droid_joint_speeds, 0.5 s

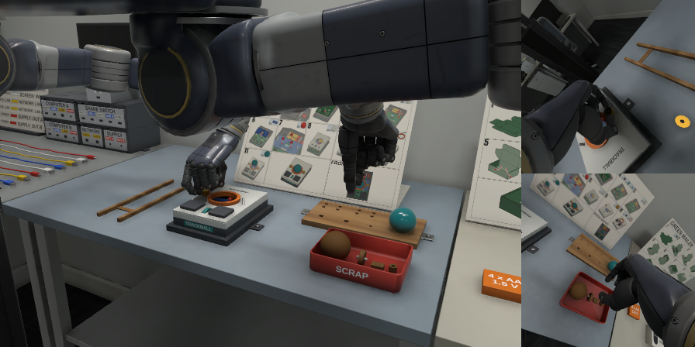R joints 97 100 -87 133 74 -57 45, 370 -294 153, 0 0 -100, 100 0 0, 12, tips 15 28 124, 15 66 126, 6 44 74, -10 40 66, -21 39 59. L joints 4 83 -97 60 111 -109 -139, 423 40 48, 0 0 -100, 95 -30 0, 9, tips 19 -30 106, 18 -63 108, 6 -44 63, -10 -42 56, -22 -42 51. Torso joints 518. Base. Camera -270 -466 382, 83 45 -32, 48 -88 0

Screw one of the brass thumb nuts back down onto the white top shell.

[0.00, 0.00, 0.00, 0.00, 0.00, 0.00, 0.00, 0.87, 0.000, 0.000, 0.000, 0.000, 0.000, 0.000, 0.000, 0.000, 0.000, 0.000, 0.000, 0.000, 0.000, 0.000, 0.000, 0.13, -0.05, 0.09, 0.03, 0.08, 0.11, 0.38, 0.89, 0.000, 0.000, 0.000, 0.000, 0.000, 0.000, 0.000, 0.003, 0.017, 0.000, 0.005, 0.009, -0.001, 0.003, 0.007, 0.000, 0.000, 0.000, 0.000]
